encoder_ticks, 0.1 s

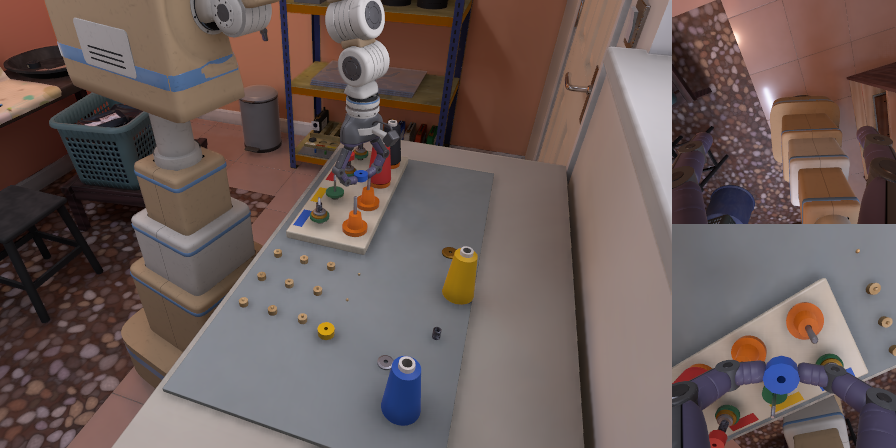R joints -1 140 -100 124 8 17 -77, -9 -593 983, 0 0 -100, -95 30 -1, 21, tips 0 -21 129, 0 17 130. L joints 120 3 -121 73 -70 36 -112, 454 134 1057, 0 0 -100, 0 -100 0, 126, tips 0 75 146, 0 -74 147. Torso joints 547. Base. Camera -696 -1009 1480, 66 45 -60, 57 -82 0
2039,3644,914,3455,2144,2239,1167,21,0,-21,129,0,17,130,3409,2082,666,2881,1254,2455,779,126,0,75,146,0,-74,147,547,0,0,2048

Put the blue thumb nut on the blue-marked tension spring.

2051,3663,812,3536,2185,2193,892,7,0,-16,127,0,10,127,3409,2082,667,2881,1254,2455,779,126,0,75,146,0,-74,147,547,0,0,2048
